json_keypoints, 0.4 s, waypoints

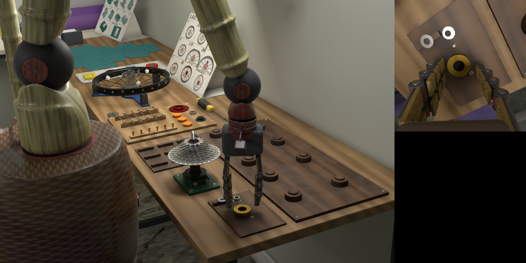R 431 -157 852, -1 1 -100, 91 -41 -2, 51. Camera -1 -1190 1487, 28 88 -38, 94 -32 -6
{"arm": {"points": [432.4, -158.2, 972.4, 398.4, -141.9, 853.0, 463.4, -171.5, 851.9]}}

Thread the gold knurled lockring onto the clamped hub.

{"arm": {"points": [430.4, -153.2, 951.2, 397.0, -137.6, 831.6, 462.0, -167.2, 830.9]}}
